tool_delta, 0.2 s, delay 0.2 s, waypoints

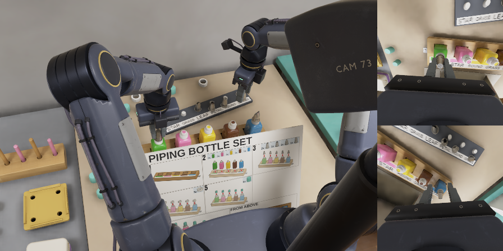R 212 770 753, 0 100 0, 55 0 83, 38. L -45 816 623, 0 100 0, 96 0 29, 18. Base. Camera 951, 4 78 63, 100 -5 0

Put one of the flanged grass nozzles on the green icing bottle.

R500500501 L499499505501500501482 B500500500
